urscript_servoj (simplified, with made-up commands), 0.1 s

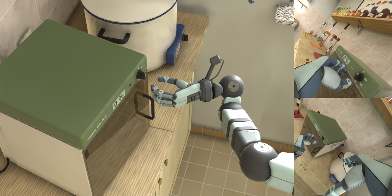R joints 159 28 54 78 76 -31 -45, 514 -230 487, 0 0 -100, 100 0 0, 81, tips 13 -10 103, 18 89 104, 3 90 105, -11 90 102. L joints 86 -5 69 67 -57 98 -36, 665 -34 308, 97 -24 0, -24 -97 0, 22, tips 13 -22 104, 18 -57 106, 4 -57 105, -10 -57 102. Torso joints 789. Camera 407 827 1312, 21 -61 -76, -96 -29 -3
right: servoj([2.7724, 0.4819, 0.9346, 1.3600, 1.3289, -0.5470, -0.7834])
right: rq_move(0)
right: set_thumb([0.013, -0.010, 0.103])
right: set_index([0.018, 0.089, 0.104])
right: set_middle([0.003, 0.090, 0.105])
right: set_ring([-0.011, 0.090, 0.102])
left: servoj([1.5064, -0.0828, 1.1981, 1.1680, -0.9927, 1.7063, -0.6335])
left: rq_move(184)
left: set_thumb([0.013, -0.022, 0.104])
left: set_index([0.018, -0.057, 0.106])
left: set_middle([0.004, -0.057, 0.105])
left: set_ring([-0.010, -0.057, 0.102])
set_torso([0.789])

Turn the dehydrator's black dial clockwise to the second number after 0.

left: servoj([1.5067, -0.0818, 1.1988, 1.1693, -0.9910, 1.7063, -0.6347])
